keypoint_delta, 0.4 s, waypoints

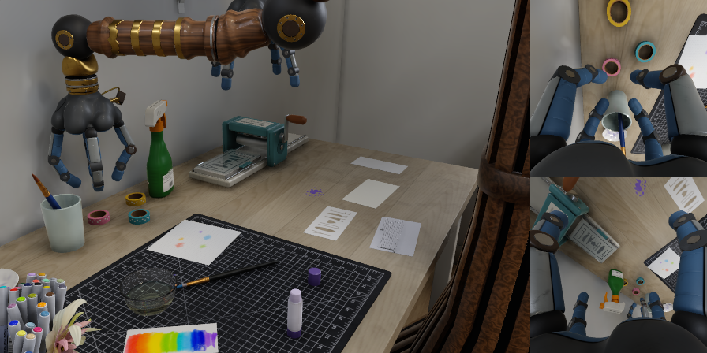R -26 214 1154, 0 100 0, -52 0 -85, 195, tips 0 -110 179, 109 0 179, 0 109 179, -109 0 179. L -352 389 944, 1 100 0, 92 -1 39, 60, tips 0 40 179, 39 0 179, 0 -40 179, -40 0 179. Camera 1251, 0 38 93, 100 -1 0

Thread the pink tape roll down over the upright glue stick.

R501500499500500501500501501 L488563508493502497501499502t500501499i500500501m500500500r500500500
